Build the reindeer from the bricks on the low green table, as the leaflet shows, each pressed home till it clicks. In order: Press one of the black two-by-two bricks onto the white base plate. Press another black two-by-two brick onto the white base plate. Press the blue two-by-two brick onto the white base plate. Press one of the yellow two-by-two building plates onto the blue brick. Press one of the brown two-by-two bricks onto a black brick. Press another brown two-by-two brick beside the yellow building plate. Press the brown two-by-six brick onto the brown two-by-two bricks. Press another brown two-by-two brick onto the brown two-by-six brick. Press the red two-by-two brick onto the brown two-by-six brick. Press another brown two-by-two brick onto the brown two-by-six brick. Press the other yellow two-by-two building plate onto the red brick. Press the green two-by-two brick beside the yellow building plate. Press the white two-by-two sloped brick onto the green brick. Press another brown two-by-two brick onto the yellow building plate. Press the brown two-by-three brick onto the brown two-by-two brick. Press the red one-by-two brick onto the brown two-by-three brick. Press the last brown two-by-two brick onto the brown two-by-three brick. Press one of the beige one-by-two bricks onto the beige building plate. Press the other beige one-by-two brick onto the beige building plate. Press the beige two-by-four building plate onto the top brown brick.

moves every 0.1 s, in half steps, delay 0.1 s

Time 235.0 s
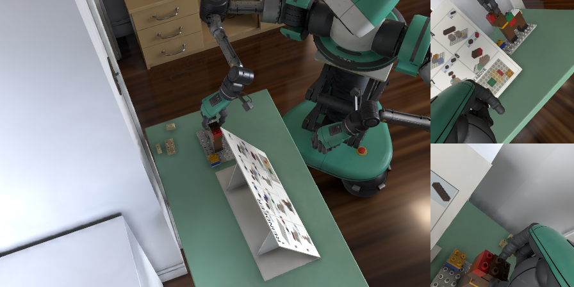C557 R471848489496600498407495465013t515528624i516568625m506545562r490543556l478542551e474802582 L562855469497600503600503505030t515484624i515423625m507456574r490460566l478461559e669830467

R500522500
R499526502
R499522502
hold
hold
R500514500t503529488i504470488
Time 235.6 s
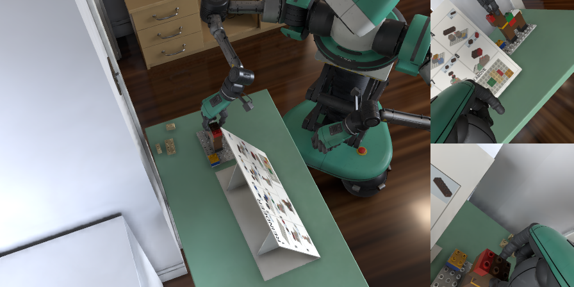C557 R471849489495600497407495465013t515528623i516568625m506545562r490543556l478542551e474803583 L562855470497600503600503505030t515484624i515423625m507456574r490460566l478461559e669830467

R500508500t501510497i501489497
R500504500t500499500i499500500
R500500500t499499500i498501500e500494500
Rt499499500i499501500e501492503
R502496501t499499500i499502500
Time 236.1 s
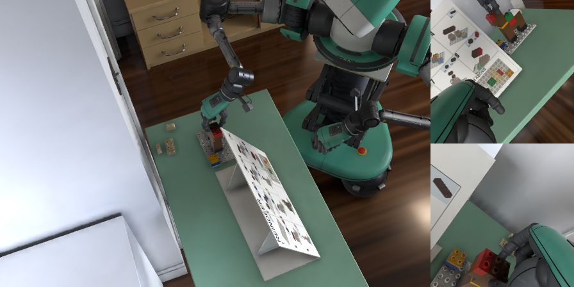C557 R471849489496600498406495465017t515526624i517570625m506545562r490543556l478542551e474802582 L562856469497600503600503505030t515484624i515423625m507456574r490460566l478461559e669830467

R502478501t500494500i499505500m500499502r500499501l500499501
R496458502t500490500i499510500m500499506r500499502l500500503
R483440509500504500500t500492501i499507500m500498507r500498506l500499504
R464440521501508498500i500502500m500499507r500499504l501497504
R438474533501510498500i500498500m500500506r500499506l501498504
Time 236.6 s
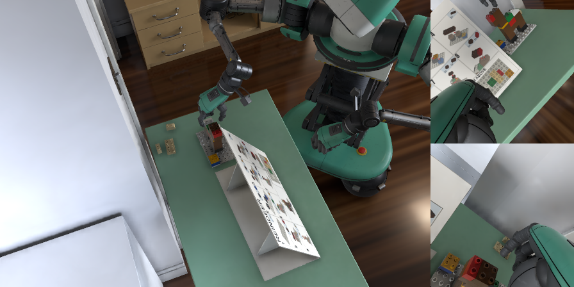C557 R469840491496600498406496466030t515517624i515579625m506543569r490541560l478541555e475800583 L562855469497600503600503505030t515484624i515423625m507456574r490460566l478461559e669830467

R420520543501510498500r500499505l501499503
R413554548501510498500r500499503
R413564548501510498500r500500502l500500502e497528545
R417566546501510498500r500500501e500524542
R419566545501510498500e501522533
